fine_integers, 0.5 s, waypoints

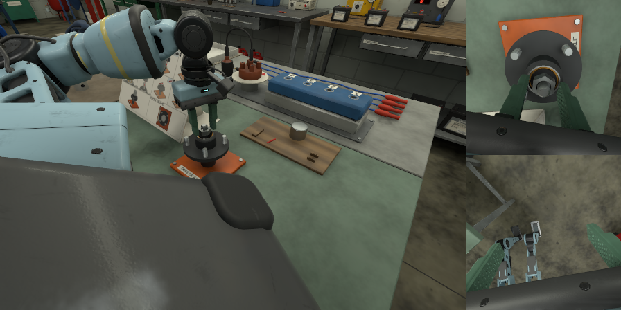R 444 -297 315, 0 0 -100, 0 -100 0, 110. L 270 513 136, 0 0 -100, -99 -15 0, 38. Base. Head 67 42. Camera 166 77 437, 29 69 -67, 92 -39 0
44401,-29667,31504,31413,3,11,11000,27019,51339,13617,23837,-20415,-22,3805,0,0,0,11732,7311

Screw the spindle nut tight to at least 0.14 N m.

44389,-29686,31499,31418,6,6,11000,27010,51270,13627,30930,-5294,-33,3805,-15,-19,3,11728,7313
